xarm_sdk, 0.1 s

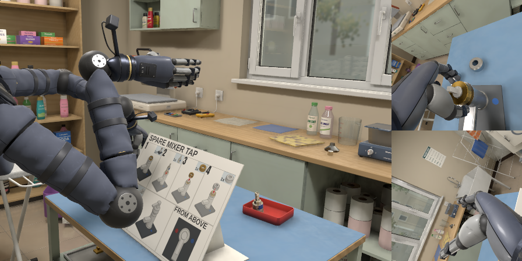R 522 -142 503, 80 60 10, 61 -78 -17, 96, tips 15 -12 123, 21 106 124, 4 106 125, -13 107 122, -28 104 102. L 556 203 146, 0 -1 -100, -72 -69 0, 56, tips 15 -11 125, 24 -82 126, 6 -82 126, -10 -40 66, -21 -39 60. Base. Camera 81 -1023 527, 49 85 -21, 87 -49 3
right.set_servo_cartesian([521.7, -142.1, 503.0, -57.9, -78.7, -84.7])
right.set_gripper_position(850)
right.move_thumb(14.9, -12.1, 123.1)
right.move_index(21.1, 105.6, 124.2)
right.move_middle(3.9, 106.3, 125.3)
right.move_ring(-12.5, 106.7, 121.6)
right.move_little(-28.1, 104.4, 102.2)
left.set_servo_cartesian([555.5, 203.5, 145.8, 179.8, -0.6, -46.2])
left.set_gripper_position(494)
left.move_thumb(15.4, -11.4, 124.7)
left.move_index(23.6, -82.3, 125.7)
left.move_middle(6.3, -82.1, 125.6)
left.move_ring(-9.8, -40.3, 66.1)
left.move_little(-21.3, -39.2, 59.6)
base.move(0.0, 0.0, 0.0)

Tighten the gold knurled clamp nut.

right.set_servo_cartesian([521.5, -142.1, 503.3, -57.7, -78.7, -84.9])
left.set_servo_cartesian([554.8, 203.6, 145.1, 179.9, 0.4, -18.2])
left.set_gripper_position(497)
left.move_thumb(15.3, -10.8, 124.7)
left.move_index(23.9, -82.9, 125.7)
left.move_middle(6.3, -81.5, 125.6)
left.move_ring(-9.8, -40.4, 65.7)
left.move_little(-21.1, -39.2, 59.6)
